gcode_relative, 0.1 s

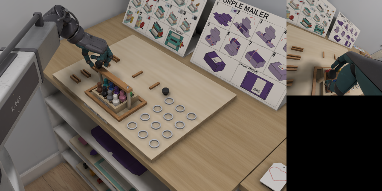R 483 526 146, 1 1 -100, 96 -28 0, 35, tips 15 21 122, 24 72 123, 6 72 123, -8 29 71, -18 31 64. Base. Camera 232 -449 868, 30 68 -67, 91 -42 -3

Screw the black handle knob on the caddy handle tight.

G91 G1 X-0.5 Y0.3 Z0.2 A0.0 B-0.1 C11.1 S34.5
M100 (little) -0.1 0.2 1.7
